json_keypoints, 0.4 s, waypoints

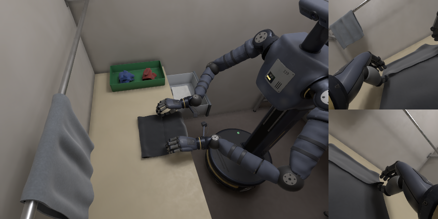R 674 -99 841, 71 -1 -70, 70 0 71, 18, tips 15 30 124, 21 63 125, 4 63 125, -13 64 122, -28 66 109. L 662 114 841, 70 -19 -69, -70 0 -71, 18, tips 15 -31 124, 21 -64 125, 4 -64 125, -13 -64 122, -27 -66 109. Base. Camera 779 529 1636, -13 -63 -76, -98 20 0
{"right": {"points": [588.7, -97.6, 925.9, 660.7, -99.2, 828.1, 687.2, -99.2, 854.9], "thumb": [14.9, 30.5, 124.1], "index": [21.3, 63.2, 125.2], "middle": [4.2, 63.2, 125.2], "ring": [-12.5, 63.9, 121.6], "little": [-27.7, 65.9, 109.1]}, "left": {"points": [578.7, 137.0, 923.8, 648.9, 114.4, 827.3, 675.7, 114.4, 854.2], "thumb": [14.9, -30.7, 124.0], "index": [21.0, -63.6, 125.3], "middle": [4.4, -63.8, 125.2], "ring": [-12.8, -63.9, 121.7], "little": [-27.4, -65.9, 109.3]}, "base": [0.0, 0.0, 0.000]}

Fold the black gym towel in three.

{"right": {"points": [544.7, -99.4, 944.2, 619.2, -99.8, 848.2, 645.2, -99.7, 875.9], "thumb": [14.8, 30.3, 124.1], "index": [21.4, 63.6, 125.3], "middle": [4.1, 63.2, 125.2], "ring": [-12.5, 64.0, 121.5], "little": [-27.4, 65.6, 108.8]}, "left": {"points": [541.5, 135.8, 942.1, 614.6, 115.9, 847.1, 640.6, 115.9, 874.6], "thumb": [14.8, -30.3, 123.8], "index": [21.1, -63.5, 125.3], "middle": [4.4, -63.7, 125.2], "ring": [-12.7, -64.0, 121.7], "little": [-27.4, -66.0, 109.3]}, "base": [-0.1, 0.0, -0.001]}
